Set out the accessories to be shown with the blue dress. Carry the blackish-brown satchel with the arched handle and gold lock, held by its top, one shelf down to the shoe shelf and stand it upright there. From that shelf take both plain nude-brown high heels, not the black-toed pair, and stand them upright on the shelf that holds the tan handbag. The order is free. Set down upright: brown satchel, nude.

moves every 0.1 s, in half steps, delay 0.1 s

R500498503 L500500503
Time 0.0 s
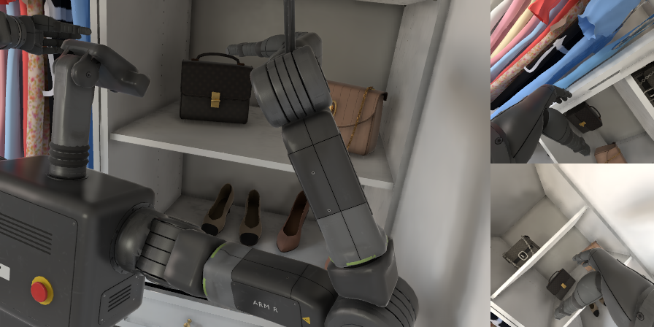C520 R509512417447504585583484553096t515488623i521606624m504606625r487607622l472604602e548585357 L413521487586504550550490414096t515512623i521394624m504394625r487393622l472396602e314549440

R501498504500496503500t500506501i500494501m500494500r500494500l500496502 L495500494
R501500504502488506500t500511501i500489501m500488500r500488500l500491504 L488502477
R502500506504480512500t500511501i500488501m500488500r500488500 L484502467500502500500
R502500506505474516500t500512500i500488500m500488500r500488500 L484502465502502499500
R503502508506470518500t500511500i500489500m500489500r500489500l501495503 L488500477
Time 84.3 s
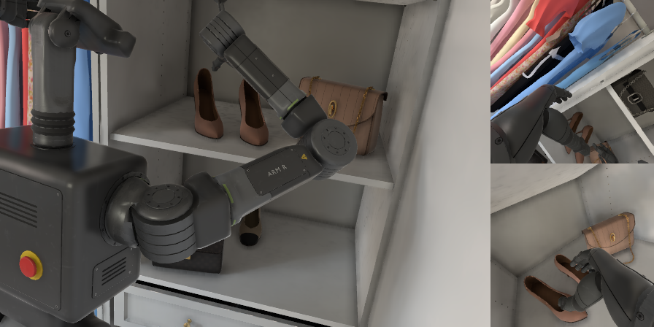C520 R495536517464553577590498543068t515505624i521588625m504588625r487589622l472590609e544559440 L409507479587503549549491413096t515512623i521394624m504394625r487393622l472396602e311537424

done
